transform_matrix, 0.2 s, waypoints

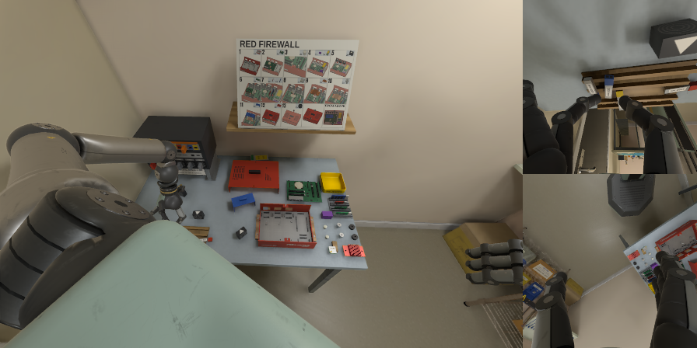R 384 -270 1329, 0 0 -100, 0 100 0, 126, tips 0 -75 145, 23 74 147, 0 74 147, -23 74 147. L 209 549 925, -39 -12 -91, 30 -95 0, 26, tips 0 23 145, 23 -102 129, 0 -21 147, -23 -102 130. Base. Camera 117 45 1657, 53 36 -76, 56 -83 0
right matrix: -1.000 0.000 -0.004 0.384 0.000 1.000 0.000 -0.270 0.004 0.000 -1.000 1.329; gripper: 0.126; thumb: 0.000 -0.075 0.145; index: 0.023 0.074 0.147; middle: 0.000 0.074 0.147; ring: -0.023 0.074 0.147
left matrix: 0.871 0.297 -0.390 0.209 0.272 -0.955 -0.121 0.549 -0.409 -0.001 -0.913 0.925; gripper: 0.026; thumb: 0.000 0.023 0.145; index: 0.023 -0.102 0.129; middle: 0.000 -0.021 0.147; ring: -0.023 -0.102 0.130
base: 0.000 0.000 0.000

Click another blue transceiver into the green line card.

left matrix: 0.875 0.293 -0.386 0.217 0.270 -0.956 -0.114 0.554 -0.402 -0.005 -0.915 0.918; gripper: 0.025; ring: -0.023 -0.103 0.129
